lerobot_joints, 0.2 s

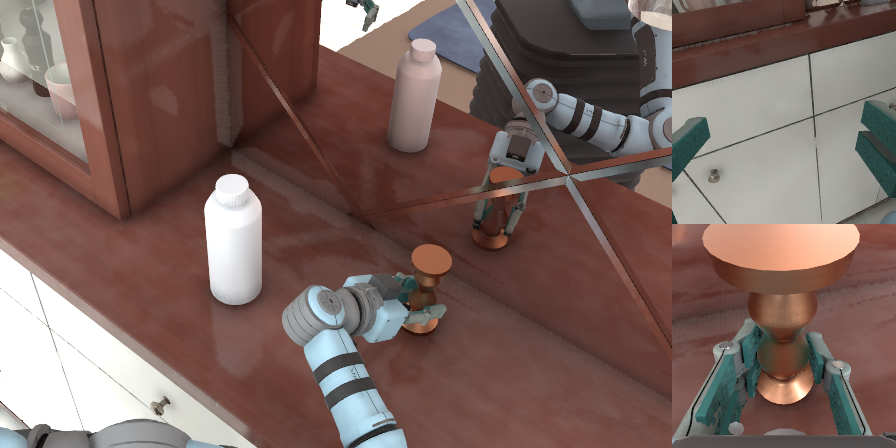R joints 1 54 113 -3 -88 73, 402 -573 947, 43 -77 -47, -87 -49 -1, 39. L joints 47 26 15 100 -87 57, 534 247 861, 45 -88 -17, -89 -43 -16, 120. Torso joints 311. Camera -247 -297 1767, 70 -15 -70, -14 -99 7
{"right_j1.pos": 1.5, "right_j2.pos": 54.5, "right_j3.pos": 113.1, "right_j4.pos": -3.5, "right_j5.pos": -88.2, "right_j6.pos": 72.9, "right_grip.pos": 33, "left_j1.pos": 47.0, "left_j2.pos": 26.5, "left_j3.pos": 14.6, "left_j4.pos": 100.4, "left_j5.pos": -87.0, "left_j6.pos": 56.9, "left_grip.pos": 100, "t1.pos": 310.9}

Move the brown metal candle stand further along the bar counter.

{"right_j1.pos": 1.4, "right_j2.pos": 54.5, "right_j3.pos": 113.2, "right_j4.pos": -3.5, "right_j5.pos": -88.2, "right_j6.pos": 73.0, "right_grip.pos": 59, "left_j1.pos": 47.2, "left_j2.pos": 26.4, "left_j3.pos": 14.2, "left_j4.pos": 100.3, "left_j5.pos": -87.0, "left_j6.pos": 56.7, "left_grip.pos": 100, "t1.pos": 311.0}
